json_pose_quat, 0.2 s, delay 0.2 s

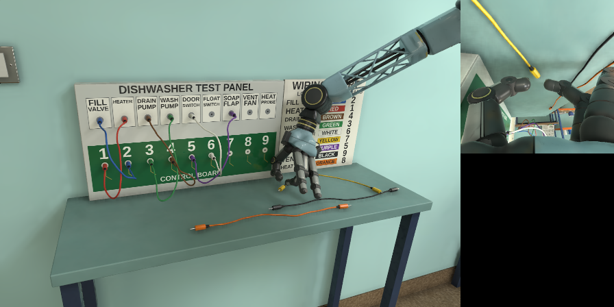R 691 -109 29, 2 44 -90, -97 22 8, 23, tips 0 -24 158, 30 122 159, 0 22 160, -30 122 159. Camera 117 626 450, 70 -62 -34, -66 -75 3
{"arm": {"position": [0.691, -0.109, 0.029], "rotation": [0.149, -0.601, 0.766, 0.172], "gripper": 0.023, "thumb": [0.000, -0.024, 0.158], "index": [0.030, 0.122, 0.159], "middle": [0.000, 0.022, 0.160], "ring": [-0.030, 0.122, 0.159]}}

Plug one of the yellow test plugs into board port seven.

{"arm": {"position": [0.691, -0.112, 0.005], "rotation": [0.179, -0.598, 0.757, 0.190], "gripper": 0.018, "thumb": [0.000, -0.021, 0.158], "index": [0.030, 0.125, 0.157], "middle": [0.000, 0.019, 0.160], "ring": [-0.030, 0.125, 0.157]}}
